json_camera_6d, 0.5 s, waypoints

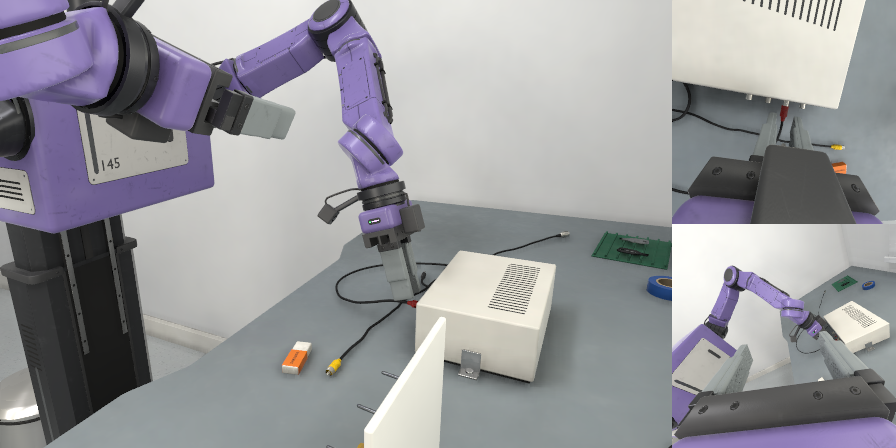R -92 -114 445, 42 -6 90, 81 48 -35, 94. L 101 93 705, 25 97 4, -46 16 -87, 22. Camera 368, -2 -95 -30
{"right": {"position": [-0.092, -0.114, 0.445], "rotation": [0.411, -0.876, -0.252, 0.807, 0.479, -0.347], "gripper": 0.094}, "left": {"position": [0.101, 0.093, 0.705], "rotation": [0.849, -0.199, -0.489, -0.464, 0.159, -0.871], "gripper": 0.022}}

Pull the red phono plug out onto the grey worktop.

{"right": {"position": [-0.092, -0.115, 0.445], "rotation": [0.411, -0.876, -0.252, 0.807, 0.478, -0.347], "gripper": 0.094}, "left": {"position": [0.107, 0.110, 0.707], "rotation": [0.849, -0.200, -0.488, -0.463, 0.161, -0.872], "gripper": 0.019}}
